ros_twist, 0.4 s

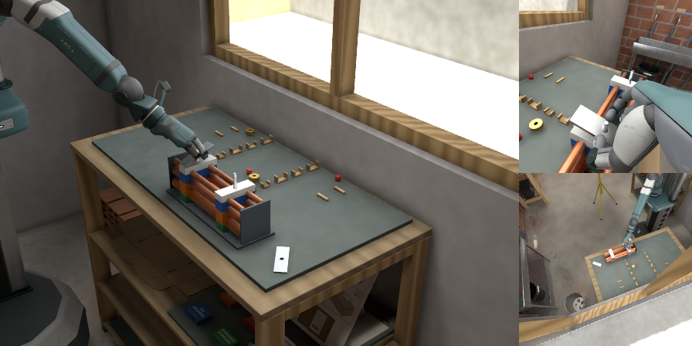R 573 488 140, -6 52 -85, 100 9 -2, 15, tips 17 26 107, 18 66 108, 6 45 63. Base. Camera 1824 -207 853, -72 51 -47, 58 81 -1

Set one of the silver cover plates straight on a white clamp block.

twist: {linear: {x: 0.000, y: 0.000, z: 0.001}, angular: {x: 0.31, y: 0.02, z: -0.23}}
gripper: {position: 0.000}
thumb: {thumb_x: 0.000, thumb_y: 0.000, thumb_z: 0.000}
index: {index_x: 0.000, index_y: 0.000, index_z: 0.000}
middle: {middle_x: 0.000, middle_y: 0.000, middle_z: 0.000}
cmd_vel: {linear: {x: 0.000, y: 0.000}, angular: {z: 0.000}}
